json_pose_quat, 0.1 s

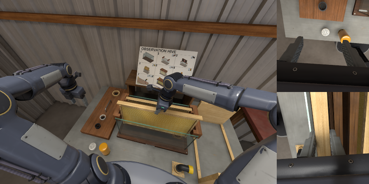R 423 -1 390, 1 19 -98, 100 -1 1, 25. L 361 450 402, 0 0 -100, 0 -100 0, 74. Base. Camera 52 20 890, 69 16 -71, 23 -97 0
{"right": {"position": [0.423, -0.001, 0.390], "rotation": [0.066, -0.706, -0.701, -0.072], "gripper": 0.025}, "left": {"position": [0.361, 0.450, 0.402], "rotation": [0.002, -1.000, 0.001, 0.001], "gripper": 0.074}, "base": [0.000, 0.000, 0.000]}

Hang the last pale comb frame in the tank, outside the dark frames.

{"right": {"position": [0.423, -0.003, 0.345], "rotation": [0.065, -0.707, -0.702, -0.065], "gripper": 0.000}, "left": {"position": [0.360, 0.450, 0.402]}}
